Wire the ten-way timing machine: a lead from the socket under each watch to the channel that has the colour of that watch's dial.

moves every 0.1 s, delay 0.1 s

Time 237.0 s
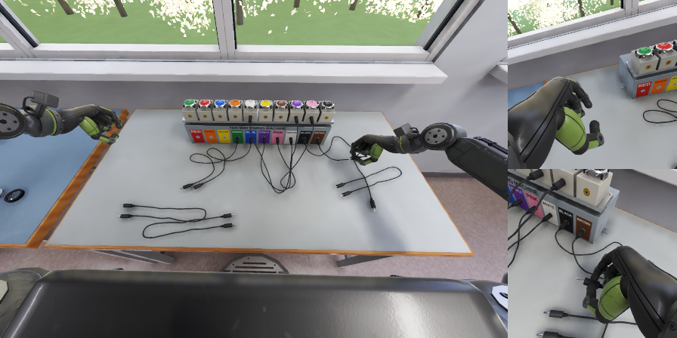C555 R591619343459590485492513599001t518535606i519557607m506545562r490542556l478542551e632565254 L400591347541590515515509402012t517473606i517434608m506457574r490460566l478461559e367547241 E501556

R496487501495520500500
R496487502496519500500t501507497i502492496r500501500
R496488502496519500500
R495488503495519501500i501493497
R494489503495519501500
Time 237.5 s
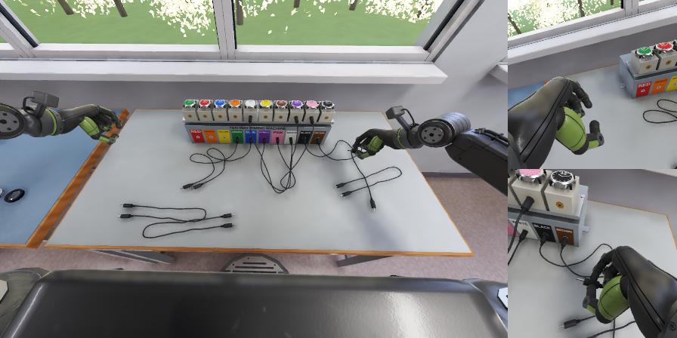C555 R589613345455589493527521594001t518534606i520557607m506545562r490543556l478542551e633563254 L400591347541590515515509402012t517473606i517434608m506457574r490460566l478461559e367547241 E501556

R494489503496519501500t501507497
R493490503496520502500
R493490504496520502500
R492492505496519502500e495502515
R492492505496519503500
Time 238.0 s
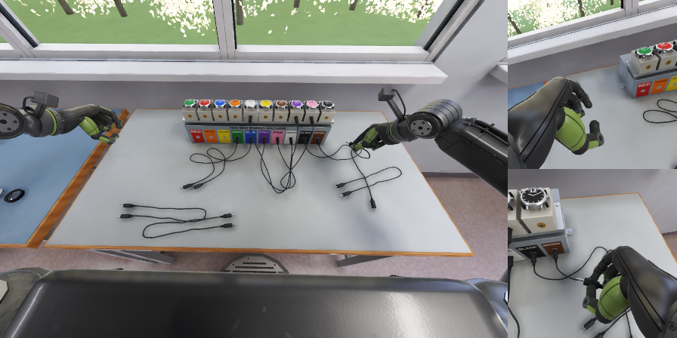C555 R585607348452588503557529577001t518534606i519557607m506545562r490543556l478542551e631564259 L400591347541590515515509402012t517473606i517434608m506457574r490460566l478461559e367547241 E501556

R491493505496519503500
R490493505496519503500
R490493505497519503500
R490494505497519503500
R489495506497519504500
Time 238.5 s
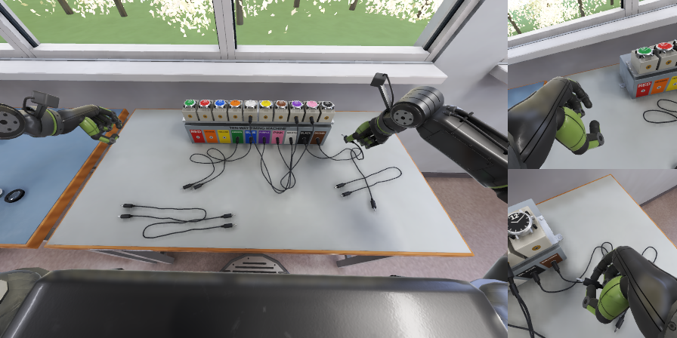C555 R580604351450585515578537550001t518534606i519557607m506545562r490543556l478542551e627567268 L400591347541590515515509402012t517473606i517434608m506457574r490460566l478461559e367547241 E501556

R489496507498519504500
R488496508498519504500
R488496508498519504500
R487498508499519504500
R488499509499518504500
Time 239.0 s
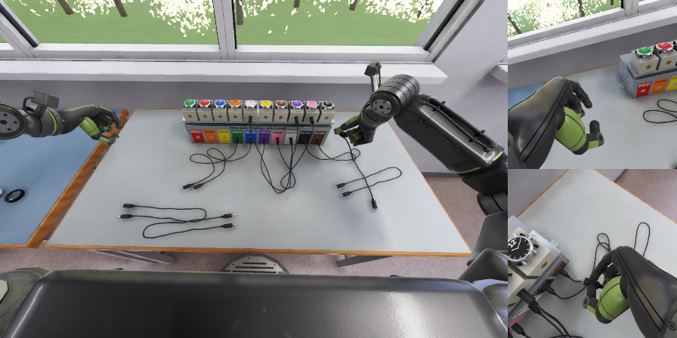C555 R573602356451582529587545519001t518534606i519557607m506545562r490543556l478542551e621570278 L400591347541590515516509402012t517473606i517434608m506457574r490460566l478461559e367547241 E501556

R489500511499515504500
R492501512500512503500
R495502510500508502500
R498502507500504501500e494498508
R500501504
